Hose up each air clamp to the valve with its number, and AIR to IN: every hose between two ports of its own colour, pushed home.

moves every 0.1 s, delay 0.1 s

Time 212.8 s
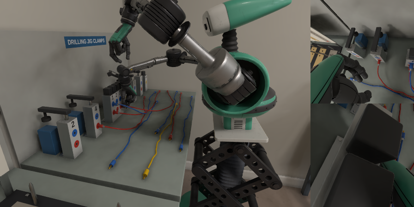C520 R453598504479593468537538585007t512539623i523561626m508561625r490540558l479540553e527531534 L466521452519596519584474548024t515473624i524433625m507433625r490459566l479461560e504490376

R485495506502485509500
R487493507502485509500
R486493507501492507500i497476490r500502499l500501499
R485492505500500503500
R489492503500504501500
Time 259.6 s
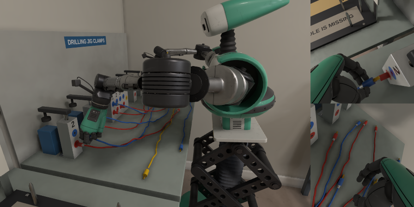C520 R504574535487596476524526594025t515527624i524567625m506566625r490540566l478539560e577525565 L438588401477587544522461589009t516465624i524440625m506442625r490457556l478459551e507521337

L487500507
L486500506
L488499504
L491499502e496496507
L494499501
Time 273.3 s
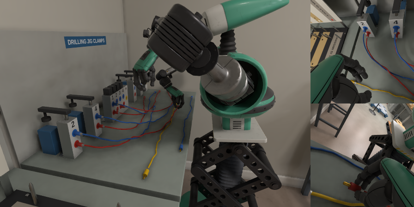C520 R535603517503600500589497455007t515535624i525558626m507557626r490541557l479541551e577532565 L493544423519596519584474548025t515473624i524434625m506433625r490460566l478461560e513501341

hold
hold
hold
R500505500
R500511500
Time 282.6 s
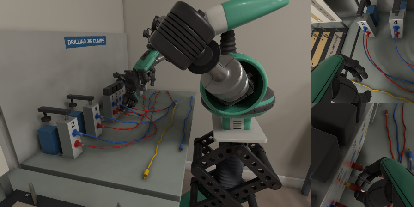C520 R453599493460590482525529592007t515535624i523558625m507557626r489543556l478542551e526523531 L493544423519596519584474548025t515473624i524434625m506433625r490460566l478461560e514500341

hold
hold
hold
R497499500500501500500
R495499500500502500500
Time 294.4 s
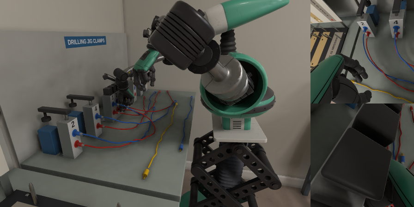C520 R452599493482596477530528591007t515533624i523558626m507554625r490540559l479540554e522526525 L493544423519596519584474548025t515473624i524434625m506433625r490460566l478461560e514500341

hold
Rr500501499l500501498
hold
R499499500t504534485i496482493m497483491r500501499
R496498500500502500500t505538481i495479491m497481489r500501499
R492496500500504500500t505539481
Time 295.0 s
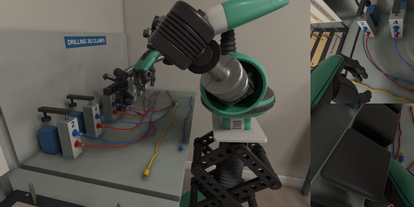C520 R452599493482596477531528591007t515533624i525557626m508554626r490542557l478541551e522526525 L493544423519596519584474548025t515473624i524434625m506433625r490460566l478461560e514500341

R487495499499506500500t505540480i494479490m496480488r499501499
R484494499499507501500
R482494500
R482495502500500504500
R483495504501493506500i495475490m498476487
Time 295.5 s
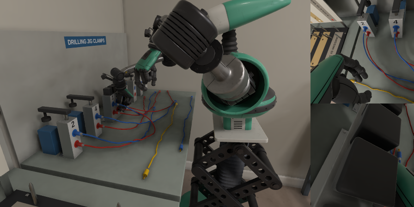C520 R450598493482596478539528588006t511537624i524559627m506557627r489543556l478542551e520528521 L494544423519596519584474548025t515473624i524434625m506433625r490460566l478461560e514500341

R487495505501487507500
R487494507502485507500
R487494508502486507500
R486493507501494505500t508539480m499476486
R487492505500501502500
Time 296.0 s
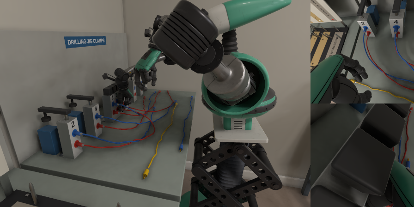C520 R450599493480595475519528594007t513535624i526559627m505554627r489543556l478542551e522526525 L494544422519596519584474548025t515473624i524434625m506433625r490460566l478461560e514500341

R492494503500504500500
R497496501500505499500
R500496500500506499500
R502497499500505499500
R502497499500503499500
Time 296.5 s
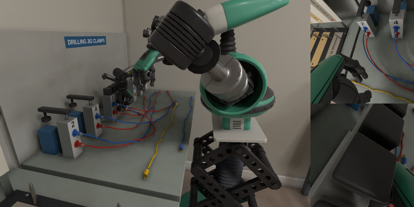C520 R450599493481595477529528591006t513534625i527558627m506554627r489543556l478542551e522526525 L493544423519596519584474548025t515473624i524434625m506433625r490460566l478461560e514500341

hold
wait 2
Rt505531486i494483492m499485490r500499502l500499501
Rt503510496i497497497m500501496r501498506l501499503
Rt501495500i497508499m500512499l501498507
Rt501492500i497509499m500512498r500499504l501499505
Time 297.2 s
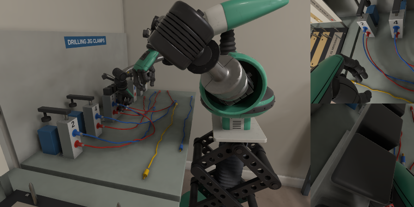C520 R450599493482595477531528591008t514535624i527559627m508556627r490541558l478541552e521526524 L493544423519596519584474548025t515473624i524434625m506433625r490460566l478461560e514500341

R501497501t501491500i498507499m499510499r500500502
Rt500494500m499504499r500500502l500500502
Rt500499500i499500500m499502501r500500502
Rr500500502l500500502
Ri500499500r500500502
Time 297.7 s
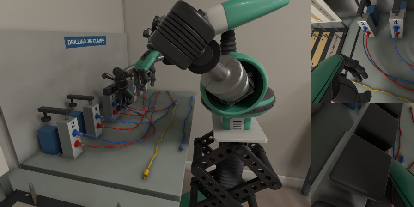C520 R450598493481596477531528591026t515526624i524567625m506566624r490540563l478539558e522526524 L493544423519596519584474548025t515473624i524434625m506433625r490460566l478461560e514500341

R501499500r500500502
R502494500m501501501
R505486499e503490503
R513480496e507486508
R521479494m500499499e510485512
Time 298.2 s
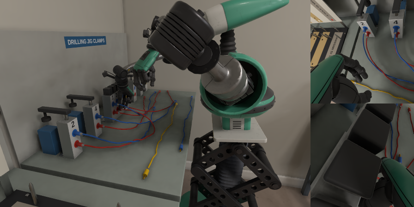C520 R452594493481596477531528591025t515527624i524566625m507568626r490540566l478540559e522524525 L493545423519596519584474548025t515473624i524434625m506433625r490460566l478461560e514500341

R530483491e513487516
R537488490e514486516
R541492489e514489516
R539494489
R525496493
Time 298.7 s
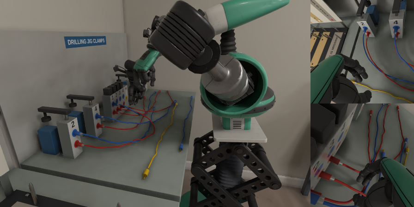C520 R470587489481595477531528591024t515527624i524566625m507566625r490540566l478540559e529517533 L493544423519596519584474548025t515473624i524434625m506433625r490460566l478461560e514500341

hold
hold
hold
R506501504501507498500
R512502509502514497500
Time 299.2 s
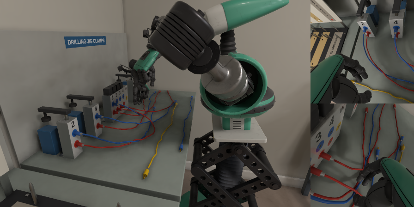C520 R474587488481596477532528591024t515527624i524566625m507566625r490540566l478540559e531516535 L493544423519596519584474548025t515473624i524434625m506433625r490460566l478461560e514500341

R514503512502517496500
R513503512503517496500
R512503512503517496500
R512502513503518496500
R512501514502518496500
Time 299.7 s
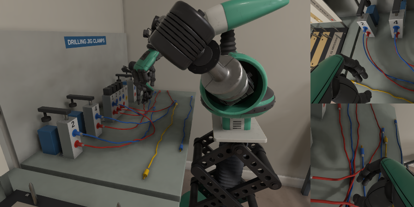C520 R481588495482598488559521578024t515527624i524566625m507566625r490540566l478540559e531517537 L493544423519596519584474548025t515473624i524434625m506433625r490460566l478461560e514500341

R512501514502517496500
R511501514503517495500
R510501514503517495500
R510501515503517496500
R510502515502517497500
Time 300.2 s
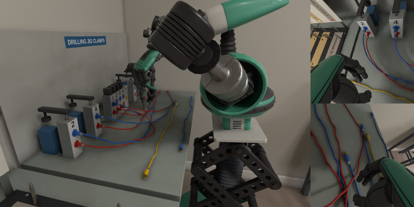C520 R486589503487599497582512556024t515527624i524566625m507566625r490540566l478540559e533519539 L493544423519596519584474548025t515473624i524434625m506433625r490460566l478461560e514500341

R510502515502517496500e505499505
R510502515503517496500e505500505
R510503514503517496500
R510504514503518496500
R510505514502518496500
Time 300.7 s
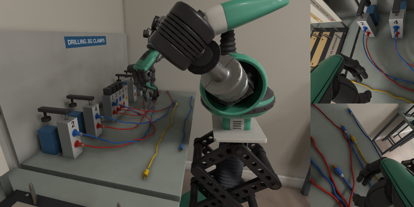C520 R492591511494600505596504528024t515527624i524566625m507566625r490540566l478540559e536520543 L493544423519596519584474548025t515473624i524434625m506433625r490460566l478461560e514500341

R510506514502517496500
R510507514503517496500
R510507512503516496500
R506505507502510498500
hold
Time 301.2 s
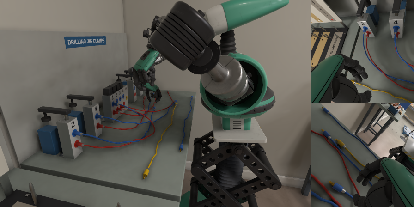C520 R497594518503599510600497498024t515527624i524566625m507566625r490540566l478540559e539523547 L493544423519596519584474548025t515473624i524434625m506433625r490460566l478461560e514500341

R500500500500500500500
hold
R501502502
R502515512499502500500
R502529520499504500500
R503528517499503500500
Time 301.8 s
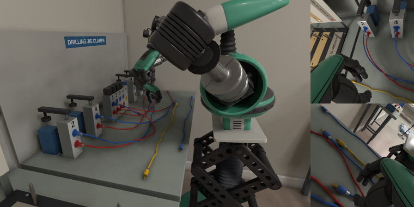C520 R497598521504599510600497495024t515527624i524566625m507566625r490540566l478540559e540525548 L493544423519596519584474548025t515473624i524434625m506433625r490460566l478461560e514500341

R503519508
R502511501
R502508499
R501505499
R500504500
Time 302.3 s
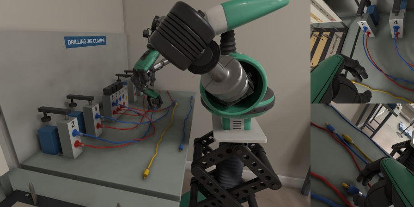C520 R498607524504600509600497493024t515527624i524566625m507566625r490540566l478540559e540529549 L493544423519596519584474548025t515473624i524434625m506433625r490460566l478461560e514500341

R500504500
R500506500
R500507500
R500506500e498499498
R500503500
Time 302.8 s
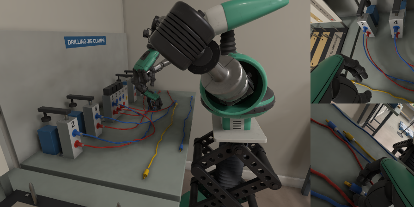C520 R498610525504600509600497493024t515527624i524566625m507566625r490540566l478540559e540531549 L493544423519596519584474548025t515473624i524434625m506433625r490460566l478461560e514500341

hold
hold
Rt499504500i500496500m500496500
R500502499
Ri500495500m500495500
Rt499504500i500495500m500495500
